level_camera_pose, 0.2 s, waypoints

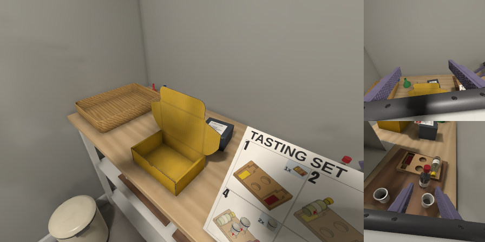R 553 408 333, -64 64 43, 56 0 83, 58. L -133 -92 296, 58 27 77, 80 -3 -60, 128. Base. Camera 500, 0 56 83, 100 0 0
R638602333436564543556500583058 L467477324558527577580497440128 B500500500

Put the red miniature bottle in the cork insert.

R633606337436565542555500583058
